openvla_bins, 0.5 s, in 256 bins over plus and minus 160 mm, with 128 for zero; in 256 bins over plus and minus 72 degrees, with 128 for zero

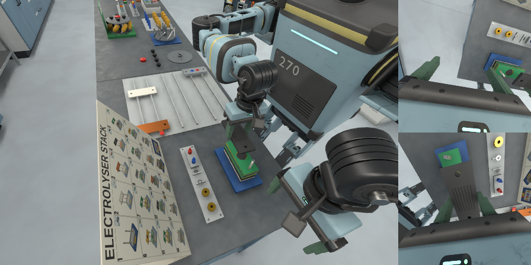R 125 2 598, -6 65 76, -94 21 -25, 55. L 188 174 381, -6 65 76, -36 -72 59, 110. Base. Camera 619, 6 -64 -76

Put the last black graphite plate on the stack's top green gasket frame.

147 149 126 127 127 126 119 128 128 128 128 128 128 255 128 128 128
